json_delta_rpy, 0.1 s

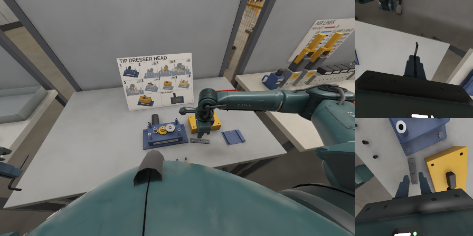R 389 -168 921, 0 0 -100, 99 -16 0, 26. L 276 422 1048, 0 0 -100, -1 100 0, 4. Base. Head -10 50. Camera 105 -14 1398, 63 -11 -77, -17 -99 0

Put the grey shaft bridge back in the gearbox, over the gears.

{"right": {"position": {"x": -3.3, "y": -4.0, "z": -12.8}, "rotation": {"roll": 0.0, "pitch": 0.1, "yaw": -2.2}, "grip": 0.31}, "left": {"grip": 0.00}}
